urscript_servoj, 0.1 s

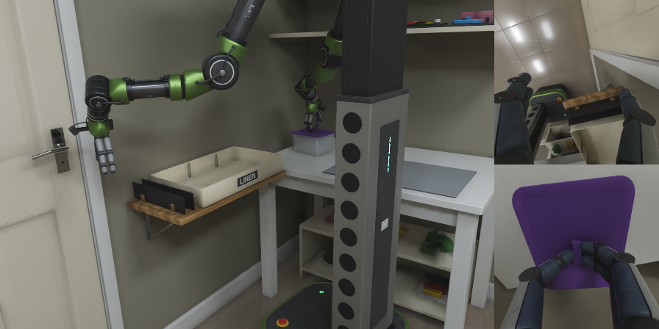R joints 31 21 49 -43 -57 -96, 481 -533 117, 0 0 -100, 7 100 0, 7, tips 0 -12 144, 12 13 145, -12 13 146. L joints 55 21 68 39 -77 103, 449 625 234, 2 1 -100, 96 -29 2, 126, tips 0 75 145, 12 -74 147, -12 -74 147. Torso joints 842. Base. Camera -739 1198 598, 67 -68 -30, -72 -69 -4
servoj([0.5410, 0.3580, 0.8493, -0.7525, -0.9926, -1.6821]) # right
rq_move(240) # right
set_thumb([0.000, -0.012, 0.144]) # right
set_index([0.012, 0.013, 0.145]) # right
set_middle([-0.012, 0.013, 0.146]) # right
servoj([0.9549, 0.3684, 1.1955, 0.6880, -1.3402, 1.8010]) # left
rq_move(0) # left
set_thumb([0.000, 0.075, 0.145]) # left
set_index([0.012, -0.074, 0.147]) # left
set_middle([-0.012, -0.074, 0.147]) # left
set_torso([0.842])
set_base([0.000, 0.000, 0.0000])

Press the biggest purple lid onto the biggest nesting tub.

servoj([0.5375, 0.3405, 0.8856, -0.7452, -1.0105, -1.6946]) # right
rq_move(255) # right
set_thumb([0.000, 0.005, 0.136]) # right
set_index([0.012, -0.001, 0.141]) # right
set_middle([-0.012, -0.002, 0.140]) # right
servoj([0.9554, 0.3697, 1.1961, 0.6880, -1.3420, 1.8019]) # left
set_base([0.000, 0.000, -0.0001])
